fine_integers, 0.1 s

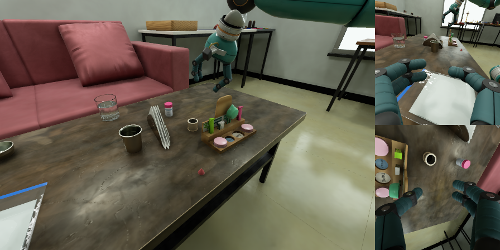R 517 -433 186, 42 -4 -91, 87 29 39, 53, tips 0 -36 145, 12 34 146, -12 34 146. L 524 197 117, 11 -99 -6, -99 -11 4, 34, tips 0 26 130, 12 -25 131, -12 -25 130. Base. Head -39 32. Camera 154 -56 341, 66 -54 -52, -63 -78 0
51663,-43298,18561,16522,22070,3172,5315,0,-3577,14532,1152,3446,14633,-1151,3450,14636,52424,19702,11737,13550,-11669,12268,3397,0,2591,12972,1151,-2544,13063,-1152,-2488,13041,0,0,0,-6804,5515

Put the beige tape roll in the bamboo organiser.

53254,-42379,16102,13890,25434,1651,5331,0,-3547,14524,1151,3454,14626,-1152,3437,14626,52429,19715,11748,13550,-11668,12270,3438,0,2582,12975,1152,-2593,13069,-1152,-2499,13032,-6,-7,-1,-6802,5515
